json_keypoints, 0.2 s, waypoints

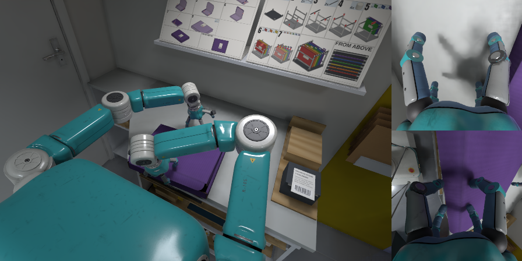R 322 44 87, 42 3 -91, 70 -65 30, 63, tips 0 -39 123, 38 0 123, 0 38 123, -38 0 123. L 678 70 48, 34 -11 -93, -64 -75 -15, 126, tips 0 72 123, 73 0 123, 0 -72 124, -73 0 123. Base. Camera -29 -230 678, 68 31 -67, 46 -89 6
{"right": {"points": [272.4, 40.5, 196.4, 293.2, 71.3, 75.0, 351.2, 17.0, 99.6], "thumb": [0.0, -38.6, 123.1], "index": [38.3, 0.0, 123.2], "middle": [0.0, 37.9, 123.0], "ring": [-38.3, 0.0, 123.3]}, "left": {"points": [637.1, 83.7, 159.5, 631.7, 15.2, 36.9, 725.2, 125.4, 58.3], "thumb": [0.0, 72.4, 123.3], "index": [72.6, 0.0, 122.6], "middle": [0.0, -72.4, 123.5], "ring": [-72.8, 0.0, 123.0]}, "base": [0.0, 0.0, 0.000]}

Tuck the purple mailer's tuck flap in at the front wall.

{"right": {"points": [307.4, 42.6, 192.5, 328.4, 73.2, 71.1, 385.8, 19.4, 95.5], "thumb": [0.0, -38.4, 123.5], "index": [38.2, 0.0, 123.3], "middle": [0.0, 37.9, 123.1], "ring": [-38.0, 0.0, 123.4]}, "left": {"points": [636.7, 83.2, 159.3, 631.3, 14.6, 36.7, 724.7, 124.9, 58.0], "thumb": [0.0, 73.1, 123.7], "index": [72.5, 0.0, 122.7], "middle": [0.0, -71.5, 123.8], "ring": [-72.4, 0.0, 123.4]}}
